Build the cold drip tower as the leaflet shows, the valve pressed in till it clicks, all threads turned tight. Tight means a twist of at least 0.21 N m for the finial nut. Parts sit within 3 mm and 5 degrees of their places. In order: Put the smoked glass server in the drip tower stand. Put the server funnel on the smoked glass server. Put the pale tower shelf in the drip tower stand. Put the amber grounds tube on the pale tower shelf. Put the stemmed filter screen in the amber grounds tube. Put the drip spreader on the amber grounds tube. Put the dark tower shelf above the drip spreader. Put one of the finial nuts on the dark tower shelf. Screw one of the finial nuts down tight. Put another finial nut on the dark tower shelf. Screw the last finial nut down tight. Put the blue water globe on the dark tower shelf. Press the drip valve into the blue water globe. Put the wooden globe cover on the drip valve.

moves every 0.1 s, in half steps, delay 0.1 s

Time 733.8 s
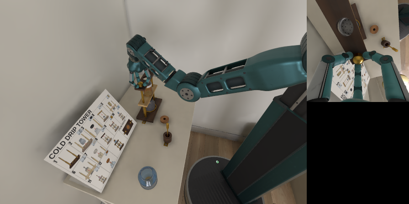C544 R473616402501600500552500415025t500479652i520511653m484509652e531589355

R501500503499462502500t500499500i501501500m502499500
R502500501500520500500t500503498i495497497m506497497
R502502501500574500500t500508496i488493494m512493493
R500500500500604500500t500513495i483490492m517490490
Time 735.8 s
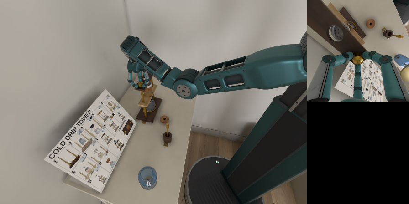C544 R473616402501600500521499402028t500477652i520511652m482510652e528586354

R502500501501396503500
R501500503501432503500i501500500m504497500
R501500503500478500500t500502499i496498498m504498498
R499500502498538499500t500507497i490494495m510494494
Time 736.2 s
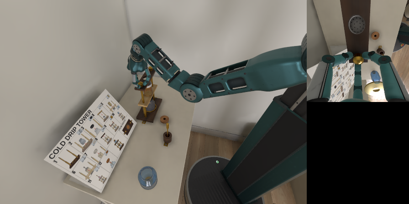C544 R473616402500600500565500424026t500477652i519511653m484509653e532590355

R500502500498584499500t500512496i484491492m516491491
R500500500500608500500t500511495i484490491m517490490
R500500500502612501500t500509496
R500500500503612499500
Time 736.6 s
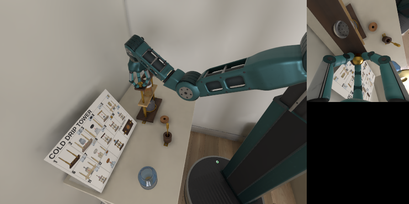C544 R473617402500600499502499400022t500480651i517510652m485509652e526584354

R498498499501610498500
R500498500501600498500
R498498499500586500500
R498498499500572500500t500506497i490494495m511494494
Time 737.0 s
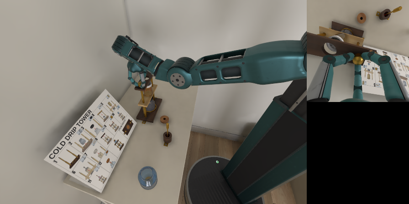C544 R473617403500600500435500424022t500480651i517510652m485509652e518569357

R500498500500544500500t500501499i497499499m503499499
R498498499500508500500t500499500i501500500m499500500
R498498499500468500500t500499500i501501500m499501500
R499500497500438500500t500499500m499501500
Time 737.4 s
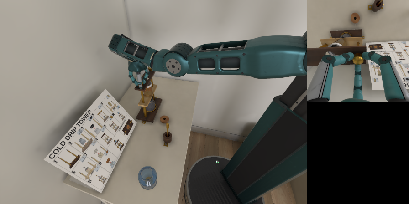C544 R473616403500600500428500431025t500478651i519511652m484509652e517565358

R501502498500420500500
R503502499500404500500
R502500501500394500500
R502500501500390500500
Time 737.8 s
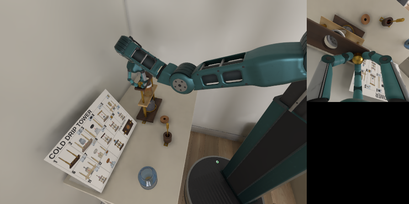C544 R473617402500600500486500401027t500478651i519511652m483510652e524581354

R502500501500388500500t500497501i501500500m504498500
R502500501500388500500
R501500503502406501500m501500499
R501500503499444502500t500503499i494496498m505497497
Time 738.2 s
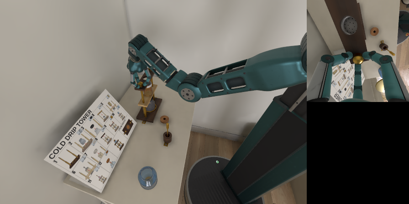C544 R473616402500600501559500419028t500475652i520512652m484509653e531589355

R502502501497496501500t500509497i487493495m512493493
R502500501498554499500t500513496i483490492m517490491
R500500500500594500500t500509496m516491491
R500500500500610500500t500506497i487493493m515492492
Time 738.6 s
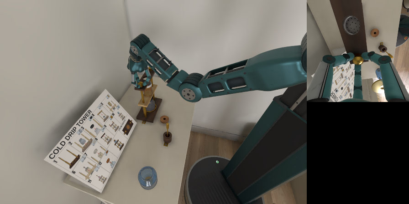C544 R473617402500600499535499406022t500481650i517510651m485509652e529588354

R500498500501612498500t500507497i486492492m516491491
R498498499501612498500
R498498499503606499500
R500498500503594499500
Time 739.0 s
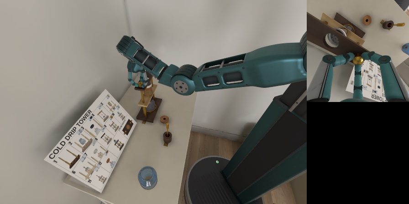C544 R473617403500600500457500410022t500480650i517510651m485509652e521576355

R498498499500584500500
R498498499500564500500t500504498i493496496m508495496
R501498498500536500500t500501500i500500501m500500501
R499498497500496500500t500499500i501500500m499501500
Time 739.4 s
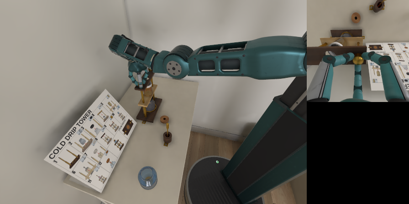C544 R473617403500600501422501438023t500480651i518510651m484509652e516561358

R498500499498456499500t500499500i501501500
R499502497498432499500
R501500498500414500500
R503500499500400500500
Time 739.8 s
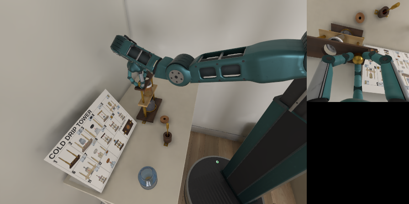C544 R473617402500600500455500411026t500478651i519511652m483510652e521575355

R503500499500392500500
R502500501500390500500t500497501i501501500
R502502501500388500500i502501501m504498501
R502502501500390500500t500499501i498499500m503498499
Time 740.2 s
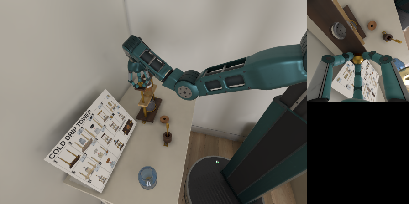C544 R473617402501600500533500405028t500476651i520512652m483510653e529587354

R502500501499416502500t500506498i491495496m509495495
R501500503499458502500t500511496i485491493m514492491
R501500503500514500500t500511495i485491492m515491491
R501498503500568500500
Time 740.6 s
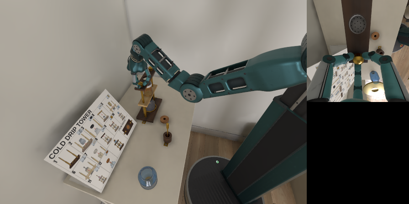C544 R473617402500600500561500421022t500480650i518510651m485508651e532590355

R501498503500602500500t500508497
R502498501500612500500
R502498501500612500500
R502498501500612500500
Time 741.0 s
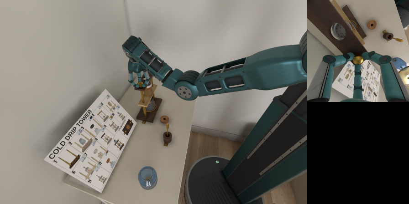C544 R473617402500600500489500401022t500480651i518510651m486508651e525582354

R502498501501604498500
R501498498501592498500
R501498498500580500500
R501498498500554500500
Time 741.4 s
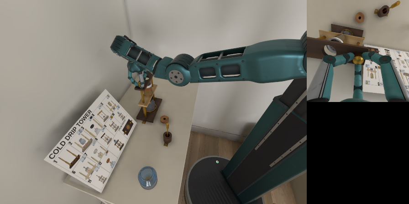C544 R473617403500600500428500430022t500480651i518510651m486508651e517565357

hold
hold
hold
R501498498500502500500t500505498i491495496m509495496
R501498498500498500500t500501500i498499500m502499500
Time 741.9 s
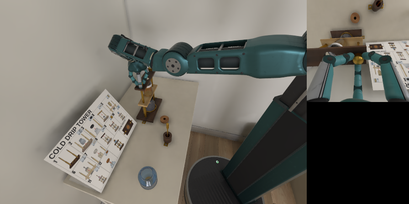C544 R473617403500600500422500437022t500480651i518510651m486508651e516560358

R501498498499472502500t500499500i501500500m499500500
R501500498500442500500t500499500i501501500m499501500
R501500498500424500500
R501500498500408500500
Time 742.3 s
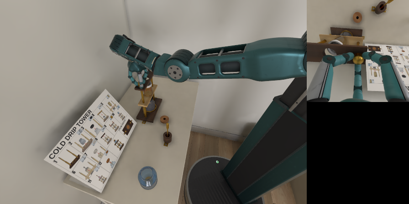C544 R473617403500600500441500419025t500479651i519511652m483510652e520572356

R503500499500396500500m501499499
R503500499500390500500
R500500500500388500500t500497501i499499501m499500500
R502500501500388500500i497498501
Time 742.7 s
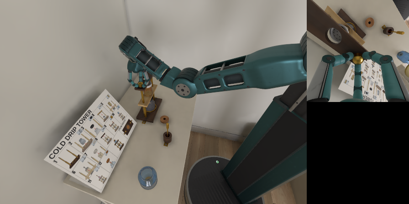C544 R473617402500600500513500401026t500478651i520511652m483510652e528586354

R502500501500398500500
R501500503499436502500t500503499i496498498m503498499
R499500502499484502500t500508497i491495494m510494495
R499500502499544502500t500513495i486492491m515491492
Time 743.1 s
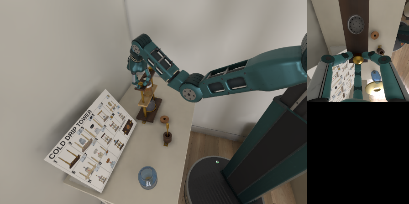C544 R473617402500600500565500424026t500477652i518510652m483510652e532590355

R500500500500588500500i486492492m516491492
R500500500500608500500
R498500499501612498500
R498498499501612498500
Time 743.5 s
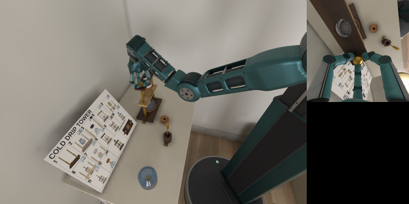C544 R473617402500600499510499400022t500481651i517510651m484509651e526584354

R500498500501610498500
R500498500501598498500
R498498499501586498500
R498498499500568500500
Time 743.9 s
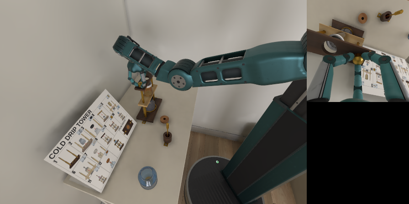C544 R473617403500600500440500420022t500480651i517510651m485509651e518568357

R501498498500538500500
hold
hold
R499496497498502499500t500507497i488493494m512493493
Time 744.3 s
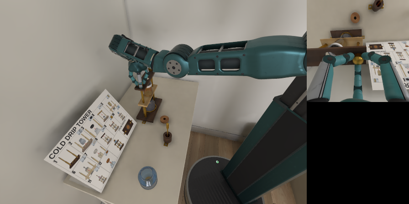C544 R473617403500600500422500437022t500480651i517510651m485509652e517562358

R499496497498498499500t500503499i495497498m505497498
R499496497500470500500t500499500i501500500m499500500
R499496497500440500500
R501498496500420500500t500499500i501500500m499501500
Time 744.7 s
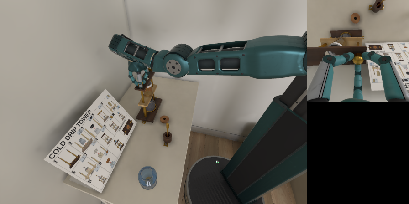C544 R473616403500600500432500427024t500479651i518511652m484509652e518569356

R501500498500406500500
R503500499500394500500
R502500501500390500500t500501499
R502502501500388500500i500500499
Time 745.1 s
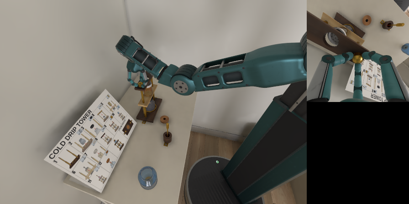C544 R473616402501600500496500400026t500477652i519511652m483510652e526584354

R502502501499388502500
R502500501499404502500t500501502i498499501m502499501
R501498503t500496502i502501501m503498501
R500500500500494500500m504498500
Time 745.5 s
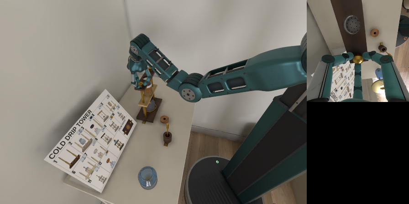C544 R473616402500600500563500422026t500478652i519511652m483510653e532590355

R500500500500508500500t500502499i498499499m503498498
Rt500514494i484491492m516491490
Rt500524488i472484482m527485480
Rt500527485i466480475m533481473
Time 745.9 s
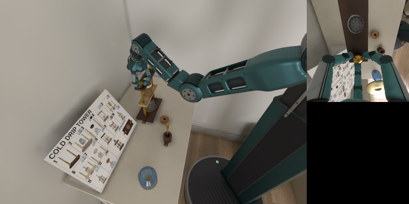C544 R473616402500600500561500421022t500480651i518511652m486508652e532590355

Rt500524487i468482478m531482476
Rt500525486i467481476m532481474
R502498501500508500500
R502498501500526500500
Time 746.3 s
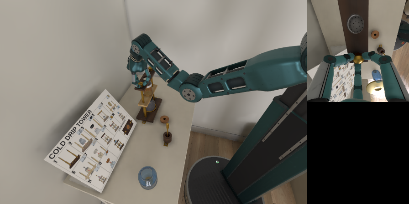C544 R473616402500600500561500421020t500481651i518510651m487508651e532590355

R502498501500544500500
R502498501500554500500
R502498501500550500500
R502498501500536500500
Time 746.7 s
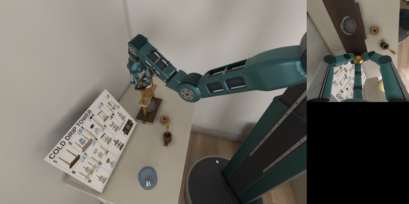C544 R473617402500600499534499406020t500481651i518510651m486508651e529587354

R503498499501524498500
R503498499501520498500
R502498501500520500500
R502498501500520500500
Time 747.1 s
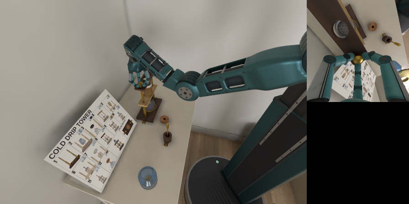C544 R473617402500600500517500401020t500481651i518510651m486508651e527585354

R502498501500520500500
R500498500500518500500
R501498503500518500500t500526485i468483477
R501498503500520500500i469483477m532482474
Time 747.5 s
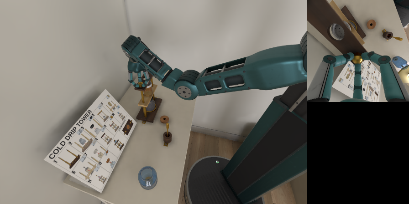C544 R473616402500600500504500400020t500480651i516509651m487508651e526584354

R501498503500520500500i469484478
R501498503500518500500
R502500501500500500500
hold
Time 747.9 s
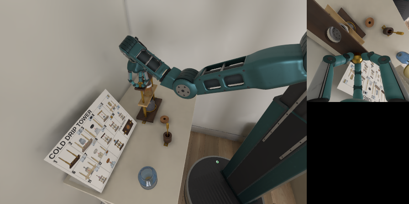C544 R473616402500600500492500400019t500480651i516509650m487508651e525583353

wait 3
Rt500525486i473485481m528483478
R501502503t500512495i487493493m514492492
R501500503t500499500i500500501m500500501
R501498503t500499500i501500500m499500500
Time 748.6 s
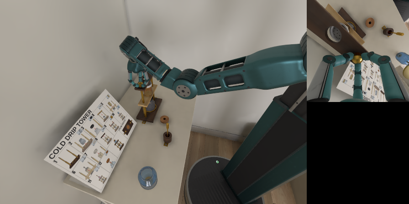C544 R473616402500600500496500400021t500478652i516509651m486508652e525583353

R501490503t500499500i501501500m499501500
R500478500t500499500i501501499m499501499
R501462496501498503500t500496500i503501500m498501499
R503454486506498507500t500497500m496502499
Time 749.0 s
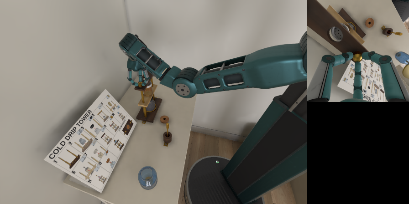C544 R473612402499600500496500400026t500476652i518510651m484509652e525582354

R508462460514496514500t500492500i508504501m490506500
R510472431521494523500t500488500i512507501m486508501
R515488407527490531500t500483501i516509501m483510501
R518498394531488537500t500481501i517510501m482510501
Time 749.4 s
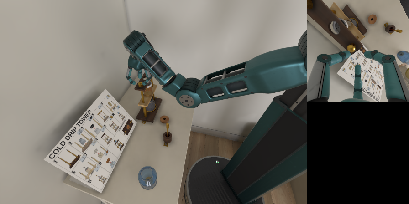C544 R474605390483598514499514401052t500464652i529517652m471517652e530595343

R521510391532486540500t500481500i517510500m483510500
R518516392532484541500t500481500i517510500m483510500
R518522394531480543500t500486500i514508500m486508500
R516526393530478541500t500493500
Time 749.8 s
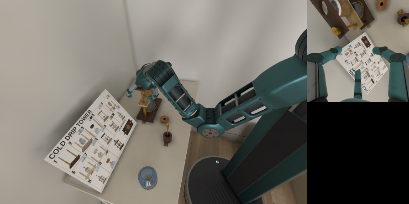C544 R477608368453582532502538407098t500441653i549528653m451528653e551614324

R515530395527474536500
R513536396525472531500
R509542399524470522500
R507548400525468513500
